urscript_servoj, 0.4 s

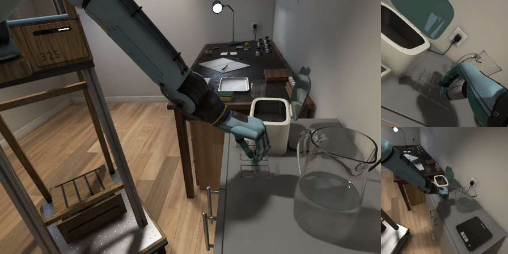R joints -22 69 21 84 6 -18 -30, 799 427 88, 14 15 -98, 69 70 21, 0, tips 15 40 125, 22 54 125, 4 55 126, -13 49 122, -28 51 109. Torso joints 784. Camera 1120 49 459, -74 45 -50, 56 82 -10
servoj([-0.3871, 1.2049, 0.3699, 1.4599, 0.1046, -0.3159, -0.5320])
rq_move(255)
set_thumb([0.015, 0.040, 0.125])
set_index([0.022, 0.054, 0.125])
set_middle([0.004, 0.055, 0.126])
set_ring([-0.013, 0.049, 0.122])
set_little([-0.028, 0.051, 0.109])
set_torso([0.784])

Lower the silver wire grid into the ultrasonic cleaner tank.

servoj([-0.4240, 1.1477, 0.3352, 1.4818, 0.1597, -0.2960, -0.5232])
rq_move(253)
set_thumb([0.016, 0.046, 0.123])
set_index([0.021, 0.051, 0.124])
set_middle([0.004, 0.054, 0.125])
set_little([-0.028, 0.050, 0.109])
